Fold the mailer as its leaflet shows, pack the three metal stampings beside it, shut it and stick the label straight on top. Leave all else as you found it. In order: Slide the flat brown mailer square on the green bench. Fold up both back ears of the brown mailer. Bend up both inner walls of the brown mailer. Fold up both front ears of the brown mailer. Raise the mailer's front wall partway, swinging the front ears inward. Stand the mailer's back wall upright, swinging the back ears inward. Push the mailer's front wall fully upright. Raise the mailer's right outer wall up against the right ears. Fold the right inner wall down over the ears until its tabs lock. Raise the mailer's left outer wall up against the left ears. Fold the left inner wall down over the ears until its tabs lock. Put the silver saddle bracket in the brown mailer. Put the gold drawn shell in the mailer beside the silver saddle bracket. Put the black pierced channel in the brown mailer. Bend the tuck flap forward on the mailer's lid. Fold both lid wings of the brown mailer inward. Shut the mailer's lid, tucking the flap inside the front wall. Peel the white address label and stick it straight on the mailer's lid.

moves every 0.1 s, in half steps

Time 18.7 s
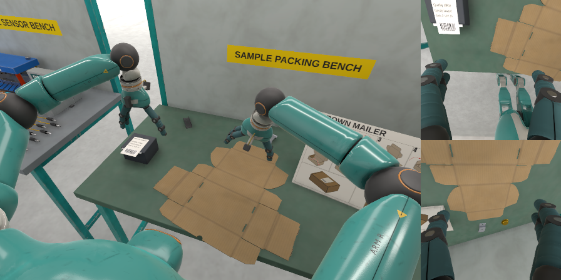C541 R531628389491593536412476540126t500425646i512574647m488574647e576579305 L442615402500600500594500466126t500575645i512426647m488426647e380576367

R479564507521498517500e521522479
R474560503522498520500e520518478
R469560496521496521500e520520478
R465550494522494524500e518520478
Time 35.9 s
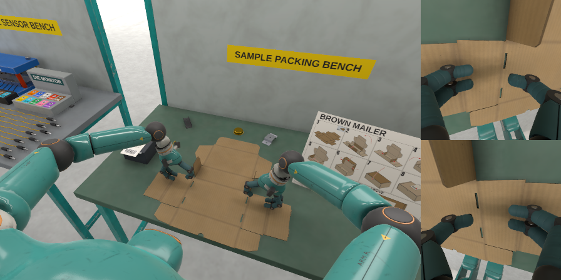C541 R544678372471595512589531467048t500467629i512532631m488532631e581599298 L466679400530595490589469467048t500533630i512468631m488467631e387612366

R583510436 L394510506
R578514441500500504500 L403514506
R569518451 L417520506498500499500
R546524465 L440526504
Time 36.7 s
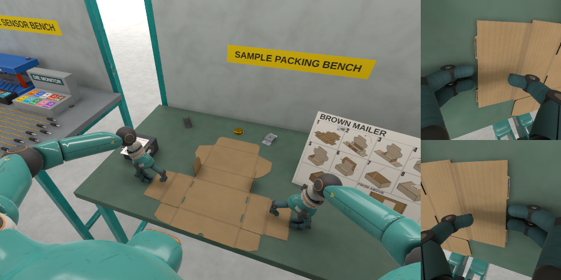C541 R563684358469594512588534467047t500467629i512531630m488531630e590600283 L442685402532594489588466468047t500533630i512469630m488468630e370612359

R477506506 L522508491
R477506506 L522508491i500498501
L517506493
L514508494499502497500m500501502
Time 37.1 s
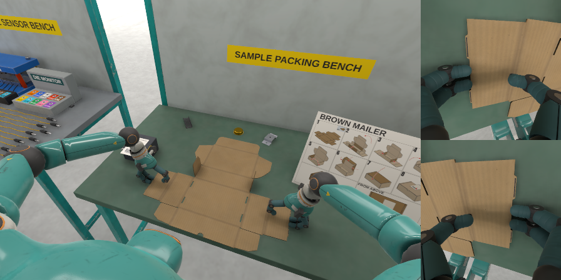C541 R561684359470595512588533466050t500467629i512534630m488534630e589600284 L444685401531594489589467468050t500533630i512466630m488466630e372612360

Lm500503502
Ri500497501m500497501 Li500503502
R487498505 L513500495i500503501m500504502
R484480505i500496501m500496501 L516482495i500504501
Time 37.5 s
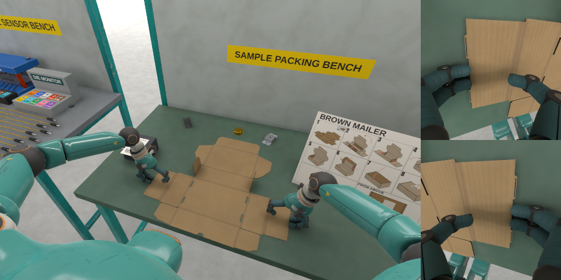C541 R561684359470595512588532466051t500467629i512535631m488535631e589600284 L444685401530595489589468467051t500533630i512465631m488465631e372612360

R479464507 L521466493m500505501
R475450510i500493499m500493499 L527452491i500507499m500508499
R465452512i500491499m500491498e498474508 L534452485i500509498
R457460515i500490498m500490497e495478515 L542460483i500510498m500511498
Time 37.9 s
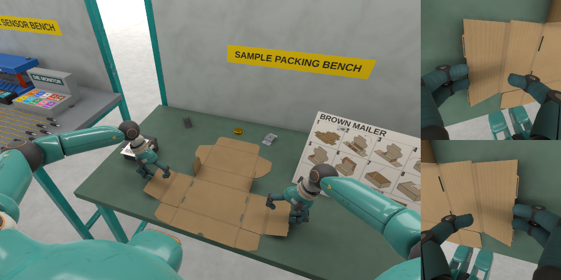C541 R559676359470595512588532466054t500467629i512538632m488538632e590595284 L446678400530595489589468468054t500533630i512462633m488462633e371608361

R450470515i500489498m500489497e493486519 L550470480i500512497m500512497
R444480519i500488498m500488497 L558478477i500512497m500513498
R441490520501498507500m500489499 L561488476496502494500t500501500i500511498m500512498
R444498519502498510500 L558500477494502490500i500507500m500508501
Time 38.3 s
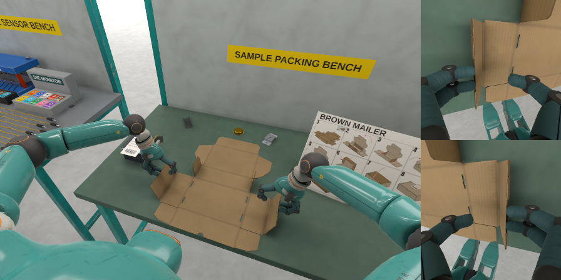C541 R550668363469594513588533467042t500467629i512526627m488526627e589592288 L455669397531594489588467467042t500533630i512474627m488474627e375606363

R449506517505498518500i500499503m500499503 L550508480493500483500i500501502m500502503
R454512515508500529500i500504504m500503504 L545512482489500472500i500497504m500498505
R465520512511500532500i500507505m500506505 L533520487489500468500t500499500i500493505m500494505
R476532508510500529500i500508504m500508503 L524532492490498471500i500493502m500492504
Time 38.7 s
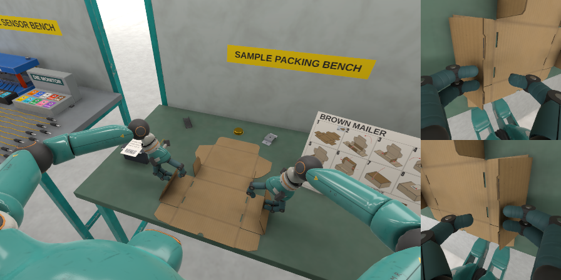C541 R541670366454587517582549469042t500467629i512526630m488525630e588598288 L464671393546587483582451470041t500534630i512474630m488476630e376612362

R484538505509500522500i500507502m500507502 L516538495493498479500m500492502
R490548502505500513500i500506501m500506501 L509548495495500487500i500496500m500493502
R493542501501500503500i500505501m500503500 L505542498499500497500m500493502
R495526502497500492500i500504501 L505526498503500508500
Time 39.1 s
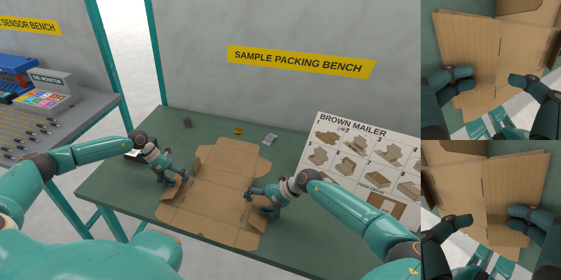C541 R538677367446581520576558472047t500467629i512531631m488531631e587606287 L467679392555581480576442472046t500533630i512469631m488470631e376619360

R500510500495500487500i500504501 L502508501505500513500m500494501
R505496498494500486500 L496496500506500514500
R519488494493500483500m500501499 L481488506505500516500
R535482488494500481500m500500499 L465484512506500519500
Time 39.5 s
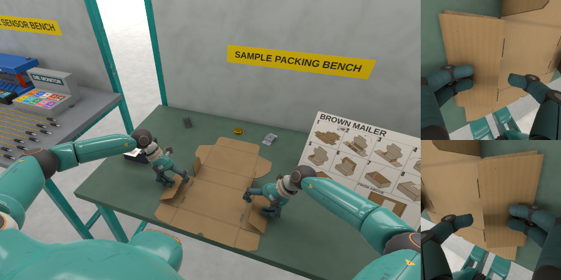C541 R540677367455588517582548470049t500467629i512533631m488532631e586602290 L465678393545588483582452470048t500533630i512468631m488466631e378616362

R549490482492500480500i500502500 L453490519508500520500m500497500
R554508480493500479500i500500499 L446508520507500521500m500501499
R546518480493500483500i500498499 L453518515505500518500m500503499
R523514485495500491500 L472514502502500510500
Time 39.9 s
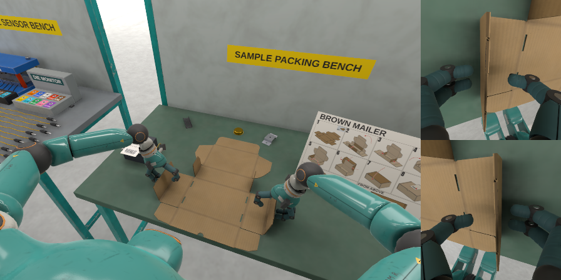C541 R550678362468594512588535467049t500467629i512534631m488532630e588597288 L455679397533594488588465468048t500533630i512468631m488466631e375611362

R501506467i500498499e511486483 L479506474
R479502434 L474502436
R467500408 L465500407501500498500
R465500400501500503500 L463500399
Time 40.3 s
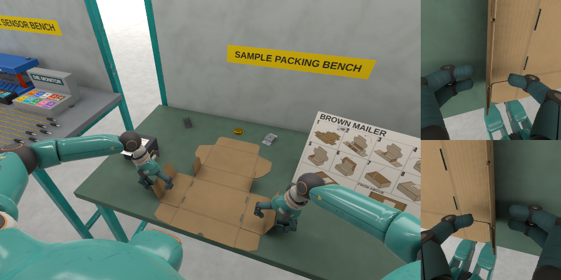C541 R547678350469594512588533467048t500467629i512532630m488532630e592594280 L449679385531594489589467467048t500533630i512468631m488467631e366610358

R464504420 L475506414
R464514451 L498514441498500499500
R466522483 L518522464
R466526506 L531526482
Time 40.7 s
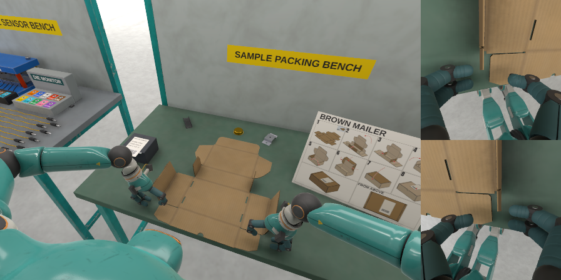C541 R540681338468594512588534467048t500467629i512532630m488532630e594594275 L447682371532594489588466468048t500533630i512468631m488467631e360610354

R469526514 L534526490
R473520514 L529520494
R479514510 L520514496
R486506506 L513508495
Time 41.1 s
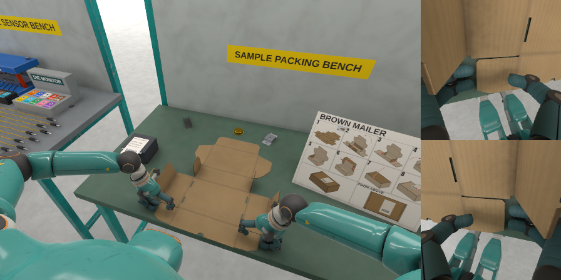C541 R534684341468594512588534467048t500467629i512532630m488532630e592597280 L453685370532594489588466467047t500533630i512469630m488469630e365614356

R487504505i500500501m500500501 L514508494498500499500
R481504506e494500517 L522506491
R481504506 L520506492i500498501
Ri500499502 L517506493
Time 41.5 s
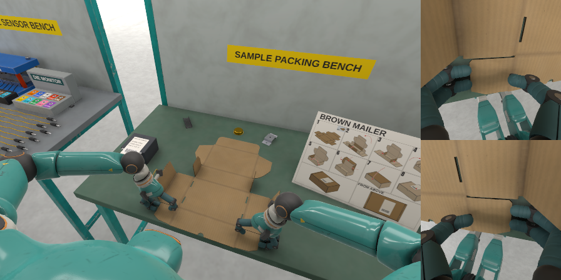C541 R532684342469594512588533467050t500467629i512534630m488534630e591597282 L455685369531595489589467468050t500533630i512466630m488466630e367615357

R487506505 Li500503501
Ri500496501m500496501 Lm500505502
Ri500495501m500495501 Li500505501
Ri500494501m500494501 Li500506502m500506502
R487498503m500493501 L512500495i500507501m500507502
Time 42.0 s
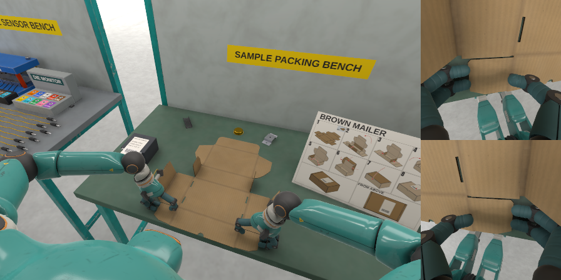C541 R532684342470595511589532466052t500467629i512536630m488536630e591597283 L455685369530595489589468468051t500533630i512464630m488464630e367615357

R487480505i500493501 L514484494m500508502
R481464506i500492500m500492500 L518466491i500508500m500509501
R475450510i500490500m500490499 L524452492i500510499m500511499
R467452513i500488499m500488498 L533452487i500512498m500513498
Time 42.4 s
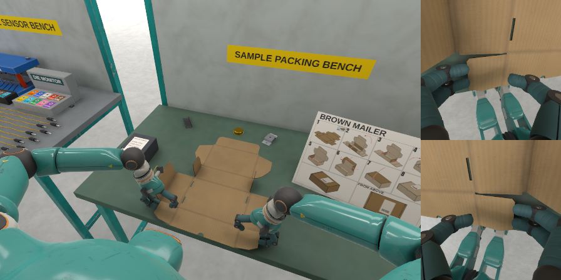C541 R531678342470595511588532466054t500467629i512538633m488538633e591594283 L457679368530595489589468468054t500533630i512462633m488462633e367612358

R457460515i500487498m500487497 L542460483i500513497m500514497
R449470517i500486497m500486496 L550468480i500514496m500515496
R444478519t500500501i500486498m500486497 L556480476i500514497m500515497
R444492519502498510500i500490500m500489499 L556492476495502491500t500501501i500510499
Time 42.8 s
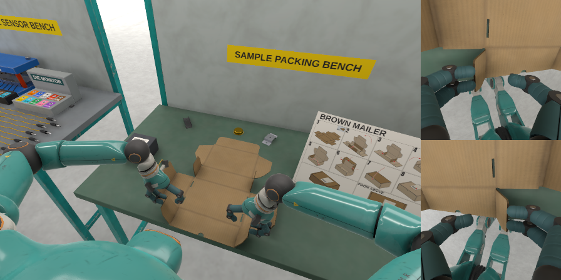C541 R523669345470594512588533467042t500467629i512526627m488526627e589591287 L464670366531595490589467468041t500533630i512475627m488474627e373610361

R449500517503498513500m500496502 L550500480495500488500i500502502m500503502
R454502515506500519500i500503504m500502504 L545504482492500480500t500500499i500496503m500497504
R460508514510500529500t500500499i500507505m500506504 L538510485490500471500i500493504m500493504
R470520512511500532500i500509505m500509504 L529520490489500468500i500491503m500492504
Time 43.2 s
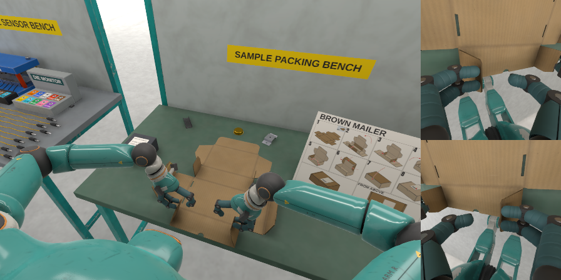C541 R513669349457589515584545469039t500467630i512523630m488523629e588596289 L474670362543589484583454469040t500533630i512476629m488476629e376616361

R480532508511500528500i500508501m500509502 L519530494491500473500i500493501m500492502
R487542505508500520500i500507500e500536487 L511542496494500481500i500494501m500493502
R492550503i500506499 L508550497m500494501
R495544502m500502499 L506546496i500498500m500495501
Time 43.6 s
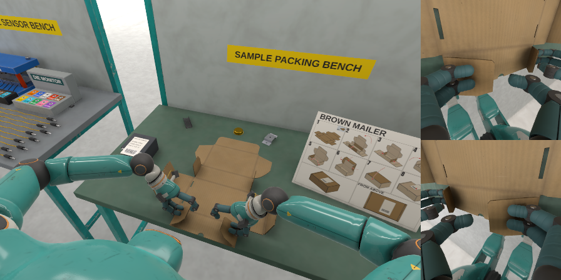C541 R509677350445581520576558472047t500467629i512532631m488530631e588603287 L478678361555581480576442472047t500533629i512469631m488469631e373623357

R496532500499500497500 L505532498501500503500
R496520500497500492500i500502500m500502499 L503518499501498507500
R497510501495500491500m500501500 L503512499502500510500m500497500
R500506500495500491500 L501508498504500511500
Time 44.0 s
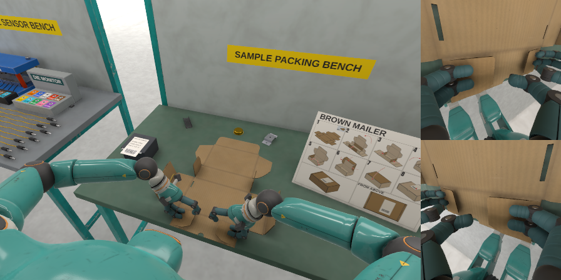C541 R509681351449584519579554471048t500467629i512532630m488531630e586605289 L479681360551584481579445471047t500533629i512468630m488468631e376624357

R503502499496500489500i500502501m500501501 L498504499504500511500
R509488495496500489500 L492490503504500511500
R520466492497502487500 L482466509504500511500
R528460489498502481500t500505500i500494500m500495500 L477458520505500512500t500503506i500492511m500488511
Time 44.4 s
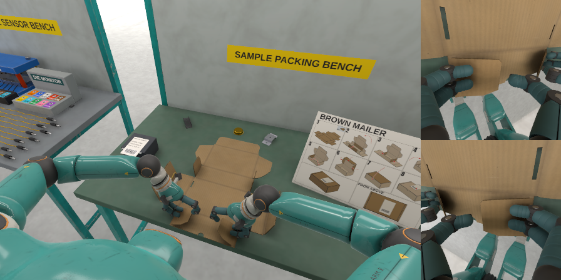C541 R511678350456588517583547469049t500467629i512534631m488532631e586601291 L477679361544588484583453470049t500533629i512468630m488466631e378621359

R529476490502502474500 L484472528506500514500t500510514i500484516m500481516
R527496491504502469500i500494500 L492490534505500518500t500520515i500477514m500478513
R525506490506504465500t500506501i500495500m500495500 L498498539505500518500t500520510m500487506
R522508491507504463500i500495500m500495500 L500500540506500519500
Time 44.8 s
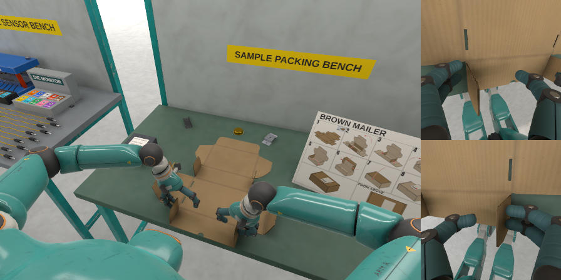C541 R517675348474594520590531469039t500471629i512528631m488528631e586595293 L474675367535593487587463468083t500547643i512449646m488445646e381615363

R522508491509504464500t500499500i500499500m500499500 L502502537506500519500
R520506492509504469500t500503498i500497499m500497499 L506502534507500517500t500503500
R516506495509504473500t500500499i500498500m500497500 L510504529506500514500
R511506496509502478500t500509500i500490500m500495500 L514506520505500513500
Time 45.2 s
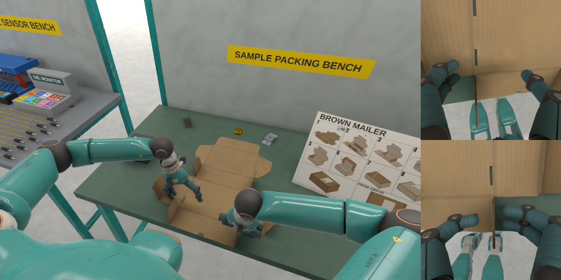C541 R522677346500596527594509467032t500475629i512524630m488524630e583595297 L475675376522597492591477466097t500558646i512444647m488443646e390613366

R508504497510500485500t500509501i500496500m500495500e489500513 L519506512505500513500
R504502497512500490500t500503501i500495500m500495500 L524504505504500511500
R501500498512500495500t500501500i500496500m500495500 L526506502505500509500
R501502498511500496500t500501500m500496500 L528508503505500509500
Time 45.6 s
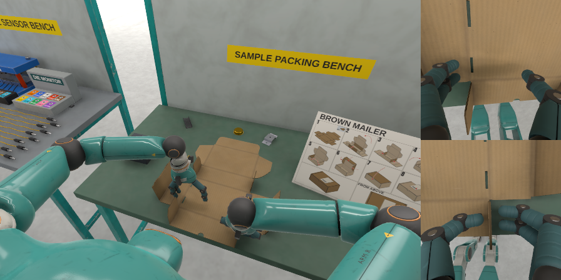C541 R523677346509594534594503467020t500481630i512518630m488518630e582596298 L479677378513599495593486466098t500558646i512444647m488443646e399612367

R500500500512500495500 L528508503503500508500
R500500500512500495500t500501499i500498499m500498499 L529508501503500508500
R500502500513500497500t500507496i500493497m500493497 L527508500503500508500
R500502500513500497500t500500499i500499500m500499500 L528506503503500508500
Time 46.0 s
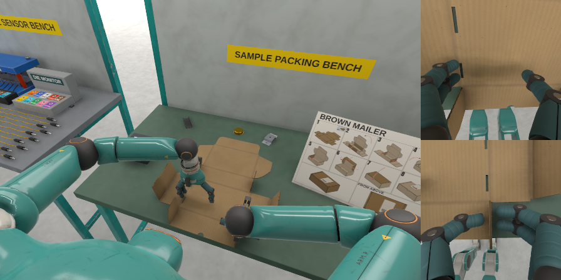C541 R523677346512590542594503467013t500483628i512514630m488514630e582598298 L485678378507600497594492466098t500558646i512444647m488443646e408612368

R500500500513500495500t500504498i500497499m500497499 L528508503503500508500
R500500500512500495500t500498502i500503502m500503502 L529508501503500508500
R500502500512500495500t500499502 L529508501505500509500
R500502500511500496500 L524510501504500506500
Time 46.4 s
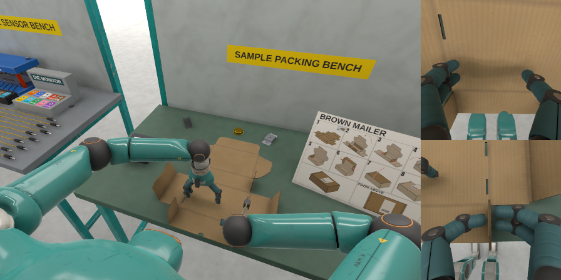C541 R524677346515586549594503467011t500485628i512513630m488513630e582601297 L490679379502600499594498466098t500558646i512444647m488443646e418612367

R498500499508500497500 L515516501502500505500
L509524500
L504530500
L500526500
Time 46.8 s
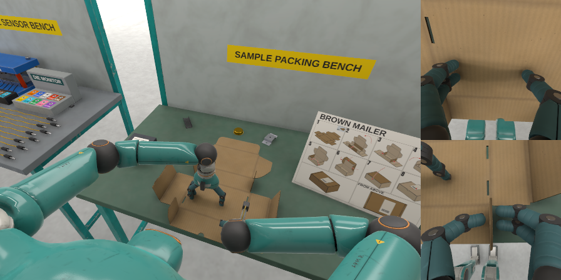C541 R523677346516583553595503467013t500484629i512514631m488515631e581602297 L494683379499600500594501466098t500558646i512443646m488443646e423613365

Rt500506500i500495500m500495500 L496524500
hold
Ri500495500m500495500 L496524500
Rt500504500i500495500m500495500 Lm500501501
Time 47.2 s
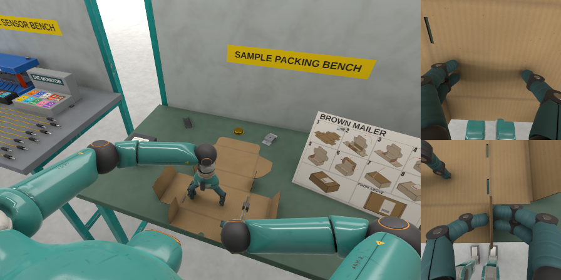C541 R523677346516583553595503467004t500489629i512510631m488511631e581603297 L494683379499600501594501466098t500558645i512443646m488442646e423613365

Rt500503500i500495500m500495500 Lt500501500
Rt500503500i500497500m500495500 Lm500502501
Rt500504496i500496497m500496497 Li500501501
Rt500510492i500491494m500492494
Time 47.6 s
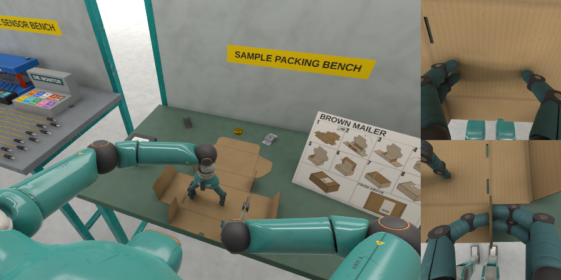C541 R523677346516583553594503467000t500491629i512508631m488507631e581603297 L494683379499600501594501466098t500558645i512443646m488442646e423613365

Rt500516487i500486490m500488491
Rt500515488 Lm500503501
Rt500516488i500485491m500487492 Lt500501501
Li500501501
Lt500501501
Li500501501m500503501
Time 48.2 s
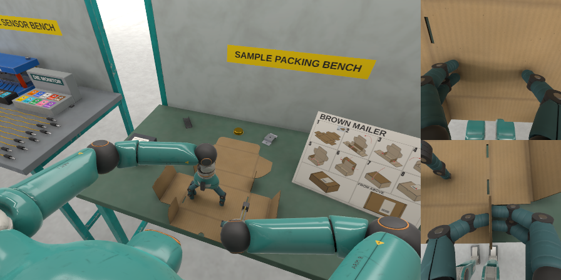C541 R523677346516583553594503467000t500492629i512507631m488506630e581603297 L494683379499600501594501466098t500558646i512443647m488443647e423613365

hold
L496526500
L496530500
hold
Lm500504501
R501498503500500500500 L496532500
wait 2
R506494510487500505500
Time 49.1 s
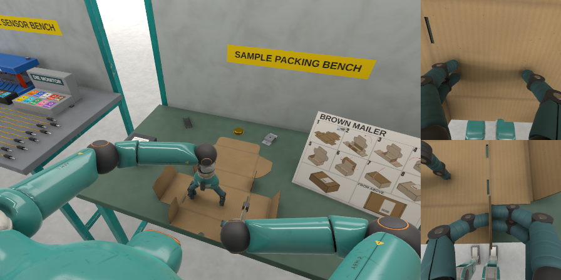C541 R523677346516584552594503467000t500492629i512507631m488506630e581603297 L494683379499600501594501466098t500558646i512443647m488442646e423613365

R510490516471500510500
R512488521463498513500
R510488521463498513500e499450511 Lt500501500
R509492522464500514500
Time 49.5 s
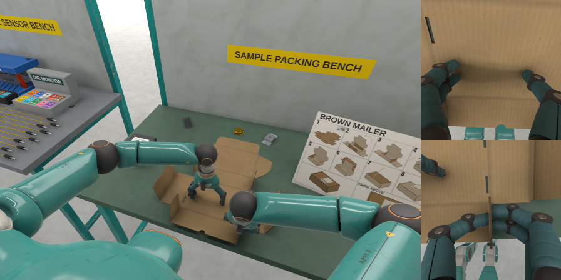C541 R525676348509594532594503466000t500491629i512506631m488506631e582594299 L494683379499600501594501467098t500558646i512443647m488443646e423613365

R508494524464500514500
R510494525462500515500
R509498527462500515500
R510502529464500514500
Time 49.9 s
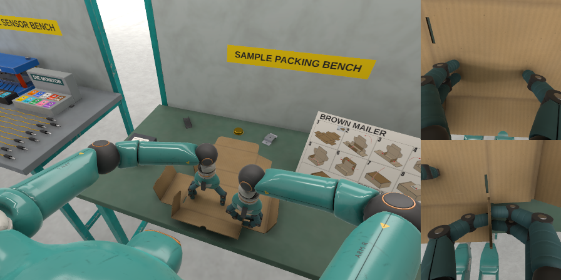C541 R526675352497600502594503465000t500491629i512506630m488506631e579591303 L494683379499600501594502467098t500559645i512444647m488444647e423613365

R510506529465498512500 Li500499500
R510512534472498511500 Lt500499500
R511518537483500507500
R512526535 Lt500498501
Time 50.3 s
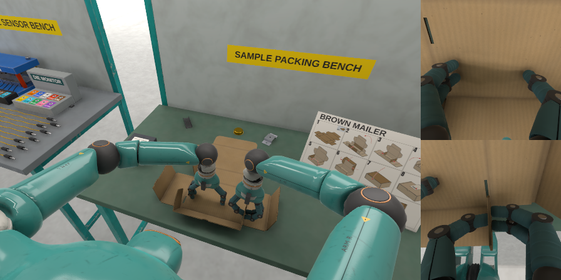C541 R528676358491599486594504465000t500492629i512506630m488507629e573594308 L494683380499600501594502467099t500560645i512443647m488443646e423613365

R511534532497502501500 L494530495
R512542530
R510542525 Lt500497501m500503502
R506532514
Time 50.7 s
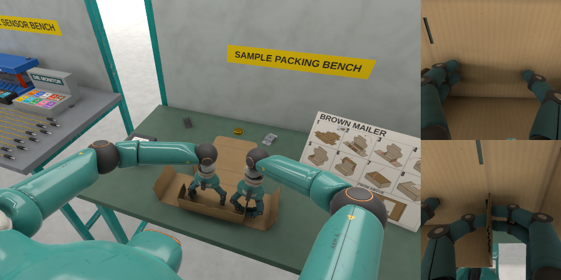C541 R530681363490598485593504464000t500492628i512507631m488507629e569598311 L494683380499600501594501467099t500559645i512443647m488443646e423613365

hold
Rt500515490i500485489 Lt500497501
hold
Rt500512493i500488492m500490496 Lt500496501
R504508502t500504498i500496498m500496499
R503502504t500499500i500501500m500501500
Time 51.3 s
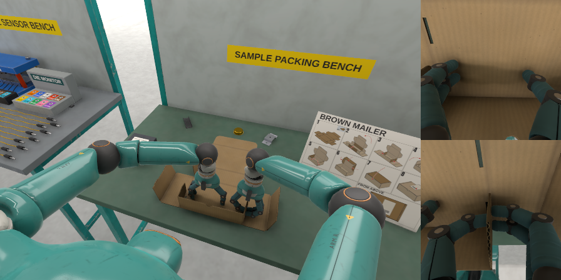C541 R530682363490598485593504464000t500492628i512507631m488507629e569599311 L495683380499600501594502467099t500559645i512442647m488443647e423613365

R506498510503498499500t500498500i500502500m500502500
R508494520t500496500i500503500m500504500
R512492530505498498500t500496500i500504500m500504500 Lt500496501
R515492537508498497500t500488501i500514499m500512500 Li500501500m500504501
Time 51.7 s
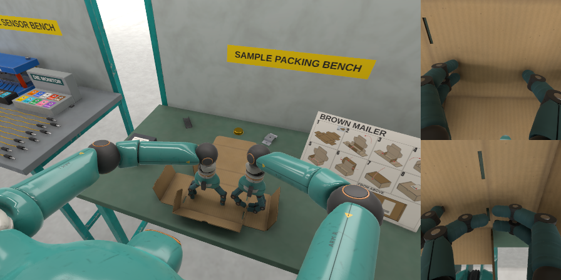C541 R532680368492599488594504466006t500487628i512511632m488511630e568598312 L495683380499600501594501467099t500559645i512442647m488442647e423613365

R517494542508498497500t500486501i500516499m500514501
R516494544508498497500i500513499m500512501 Lt500495501m500505501
R515494543508498497500
R516494544509498495500i500502500 Lt500495502
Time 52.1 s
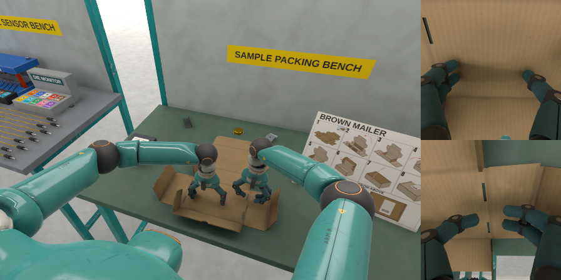C541 R536678377494600494594504467032t500475629i512525631m488524630e565598314 L495683380499600501594501467099t500559645i512442646m488442646e423613365

R517496546508498497500m500502500 Li500502501m500505502
R517496551508498497500m500501500
R520498559505498498500 L491532496499502502500
R519500565505498498500t500506500i500496500m500496500 Lt500495501
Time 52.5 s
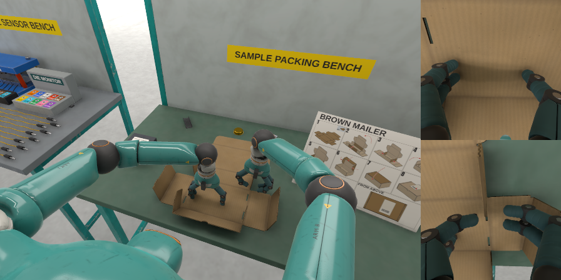C541 R540677388496600499595504469034t500474629i512525631m488525631e559598319 L495683380499600501594501467099t500559646i512442647m488442647e423613365

R516504562i500495500m500495500 L491532496i500502500
R513504551504500497500i500495500m500495500 Lt500494500
R509502536i500495500m500495500 Lm500506501
R505500522t500501500i500495500m500495500 Li500502500
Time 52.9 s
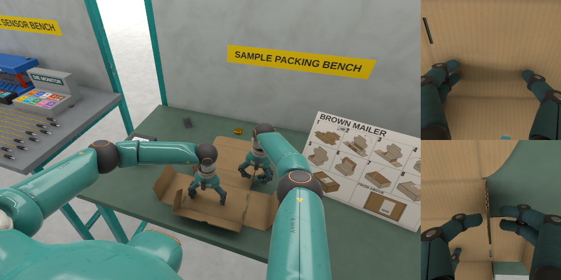C541 R542677397497600500595503469023t500480629i512520631m488520631e546601325 L495683380499600501594501467099t500559645i512443647m488442647e423613365

Rt500502500i500495500m500495500
R499502506t500503500m500497500
Rt500503500 Li500502500
R496504503t500501499i500498499m500498499 Lm500506502
